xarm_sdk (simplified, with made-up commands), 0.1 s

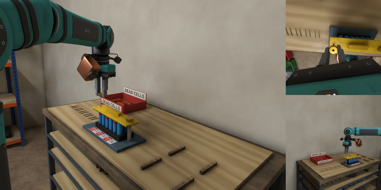R 607 5 156, 0 0 -100, -35 -94 0, 24. Base. Camera -169 -297 377, 95 16 -26, 18 -98 5
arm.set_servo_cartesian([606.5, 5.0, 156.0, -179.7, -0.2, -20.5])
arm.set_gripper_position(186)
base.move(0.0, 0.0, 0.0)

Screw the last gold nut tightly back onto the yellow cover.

arm.set_servo_cartesian([602.9, 6.9, 156.0, -180.0, 0.2, -10.5])
arm.set_gripper_position(108)
base.move(0.0, 0.1, 0.0)
